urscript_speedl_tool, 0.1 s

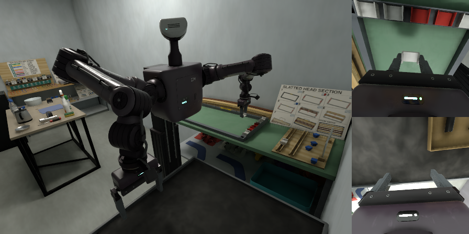R -129 399 353, 0 100 0, -73 0 -69, 110. L 456 546 1192, 0 100 1, -72 0 -69, 46. Base. Camera 1441, -4 40 91, 100 9 0

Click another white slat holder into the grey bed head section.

speedl(in_tool([-0.003, -0.003, -0.002, 0.00, 0.00, 0.00]), a=5) # right
rq_move(0) # right
speedl(in_tool([-0.277, -0.029, 0.002, 0.00, 0.00, 0.00]), a=5) # left
rq_move(170) # left
set_base([0.000, 0.000, 0.00])
